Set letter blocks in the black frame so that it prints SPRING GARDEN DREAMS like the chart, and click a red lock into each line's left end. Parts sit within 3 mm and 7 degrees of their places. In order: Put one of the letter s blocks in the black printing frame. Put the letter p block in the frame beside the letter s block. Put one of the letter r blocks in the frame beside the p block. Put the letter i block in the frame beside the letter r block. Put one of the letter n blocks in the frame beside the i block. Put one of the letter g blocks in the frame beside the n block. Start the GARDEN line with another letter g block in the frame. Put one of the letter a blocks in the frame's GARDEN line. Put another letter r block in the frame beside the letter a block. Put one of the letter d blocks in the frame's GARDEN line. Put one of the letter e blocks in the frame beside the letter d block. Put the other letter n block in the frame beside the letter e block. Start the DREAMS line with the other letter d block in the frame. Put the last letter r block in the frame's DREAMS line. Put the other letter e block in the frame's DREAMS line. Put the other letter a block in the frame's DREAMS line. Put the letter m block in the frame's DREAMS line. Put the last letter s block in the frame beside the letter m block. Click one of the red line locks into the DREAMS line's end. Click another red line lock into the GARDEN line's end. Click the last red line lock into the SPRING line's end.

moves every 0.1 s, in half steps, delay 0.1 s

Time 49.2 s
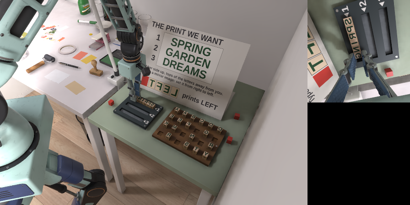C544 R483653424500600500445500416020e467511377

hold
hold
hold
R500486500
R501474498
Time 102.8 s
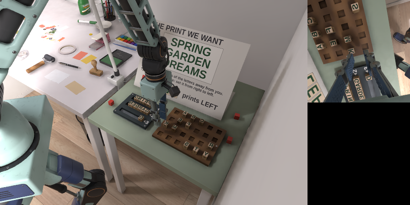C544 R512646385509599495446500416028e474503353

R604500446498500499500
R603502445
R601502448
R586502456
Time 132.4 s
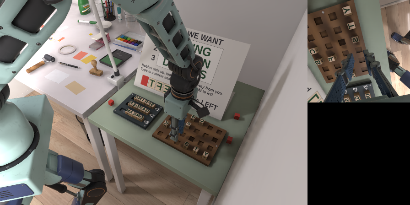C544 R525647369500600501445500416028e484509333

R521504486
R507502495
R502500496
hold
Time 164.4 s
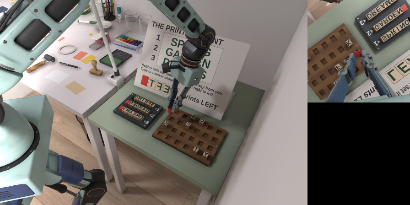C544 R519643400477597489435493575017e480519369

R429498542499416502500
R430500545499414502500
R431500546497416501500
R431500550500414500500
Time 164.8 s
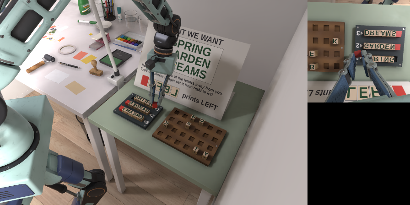C544 R503643408489597478402493520017e471514375

R434500549500416500500
R436500550500416500500
R440500550499420502500
R450502544499426502500
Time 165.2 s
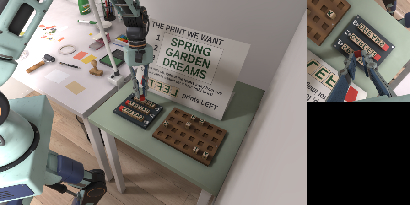C544 R488643419505597475410494456017e462511381

R465506534502440501500
R476510521502456501500
R486510513500472500500
hold
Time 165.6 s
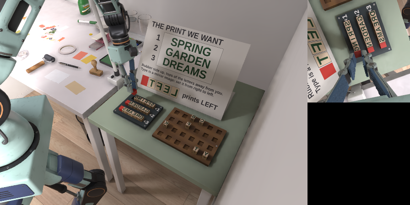C544 R480644426515597480440493421017e457510384

R499502502500498500500
hold
hold
R499512497
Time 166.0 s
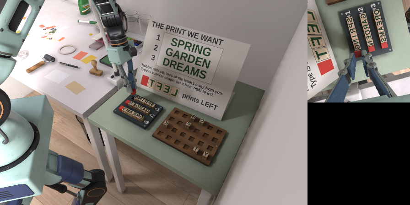C544 R479645427517597481444493417017e457510385

R498524495
R499526497
R501520498
R500518500
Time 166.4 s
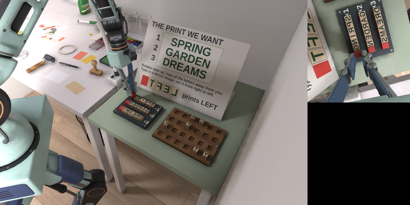C544 R479649427516597481444493417017e457512386

R500516500
R502512501
R500508500
R500504500
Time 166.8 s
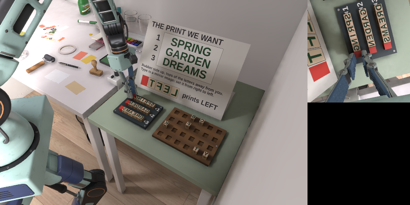C544 R479653427516597481444493417017e458515388

R500502500
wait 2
R500506500
R500510500
R500514500
R500518500
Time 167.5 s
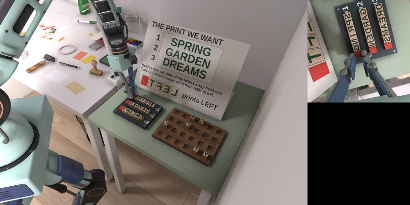C544 R479653427517597481444493417017e458515389

hold
hold
hold
R500510500
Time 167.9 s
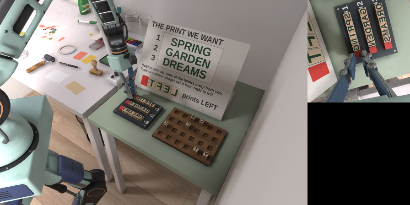C544 R479653427517597481444493417017e458515389

R500504500
R500500500
hold
R500498500
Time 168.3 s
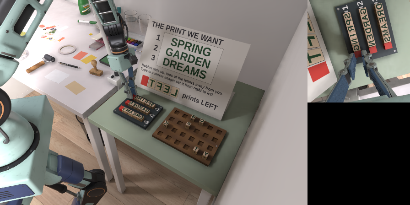C544 R479653427516597481444493417017e458515388

hold
hold
R500498500500500500511
hold
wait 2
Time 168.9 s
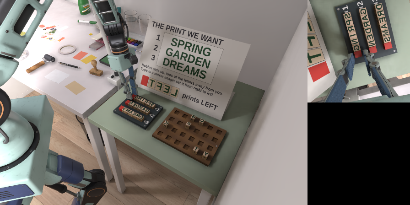C544 R479653427516597481444493417028e458515388

hold
hold
R498484499
R498464499
R498450495502500501500
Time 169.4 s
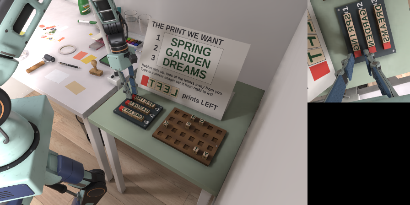C544 R479650427516597481444493417028e458514388

R496444487504500502520
R491446469504500505500
R484448449507500508500
R478446425511500510500
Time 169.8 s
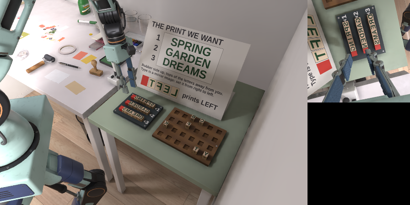C544 R477639422514598484445495417044e456505379

R472436407512500511500
R468434400511500513500
R470436401511500513500
R473446416511500513500
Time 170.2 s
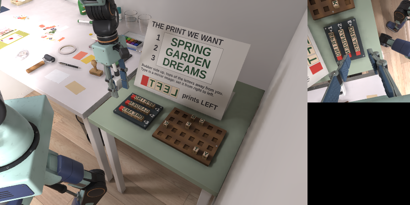C544 R471625402507600494445498416048e449490357

R479458435508500511500
R489474461504500509500
R493486478503500506500
R497494492
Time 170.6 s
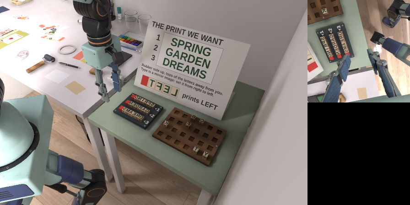C544 R468617390501600500445501416048e436482341

R499498497
hold
hold
hold
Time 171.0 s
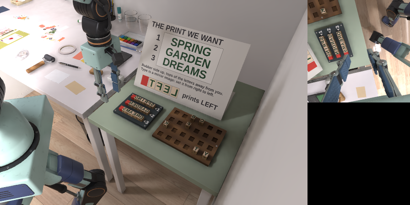C544 R467617389500600500445500416048e435481340

hold
hold
hold
hold
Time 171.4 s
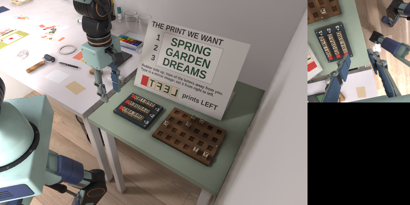C544 R467617389500600500445500416048e435481340

hold
hold
hold
hold
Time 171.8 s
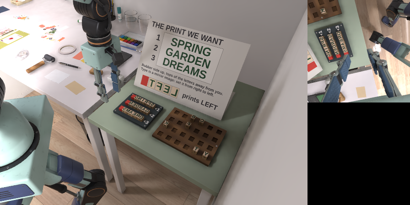C544 R467617389500600500445500416048e435481340

done
